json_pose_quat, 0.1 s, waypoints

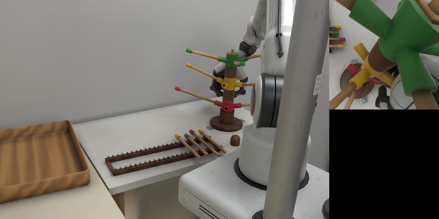R 521 -400 90, -17 -9 -98, 86 48 -19, 8, tips 25 45 155, 25 86 157, 9 62 105, -14 58 94, -30 56 85. Base. Camera -327 658 617, 70 -59 -40, -64 -77 2
{"arm": {"position": [0.521, -0.400, 0.090], "rotation": [0.051, -0.503, -0.859, 0.083], "gripper": 0.008, "thumb": [0.025, 0.045, 0.155], "index": [0.025, 0.086, 0.157], "middle": [0.009, 0.062, 0.105], "ring": [-0.014, 0.058, 0.094], "little": [-0.030, 0.056, 0.085]}, "base": [0.000, 0.000, 0.000]}

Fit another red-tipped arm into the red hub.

{"arm": {"position": [0.522, -0.400, 0.093], "rotation": [0.048, -0.505, -0.858, 0.086], "gripper": 0.006, "thumb": [0.025, 0.046, 0.155], "ring": [-0.014, 0.058, 0.093]}, "base": [-0.001, 0.000, 0.000]}
